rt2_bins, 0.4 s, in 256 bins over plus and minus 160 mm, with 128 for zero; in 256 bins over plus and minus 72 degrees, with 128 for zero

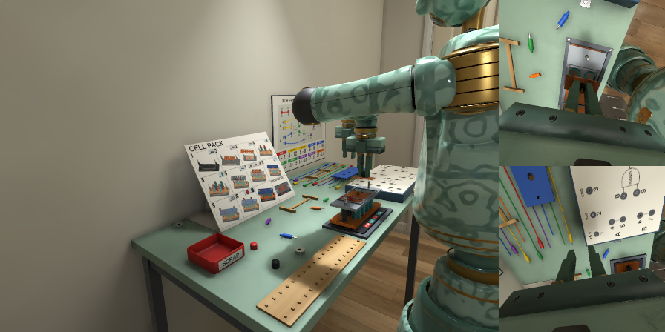R 417 -300 156, 1 0 -100, -99 12 -1, 24. L 305 -76 142, -1 0 -100, -99 12 1, 11. Base. Camera 99 856 388, 57 -79 -22, -82 -58 -5

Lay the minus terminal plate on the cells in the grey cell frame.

0 128 128 128 128 128 128 199 127 125 105 128 128 128 255 128 128 128
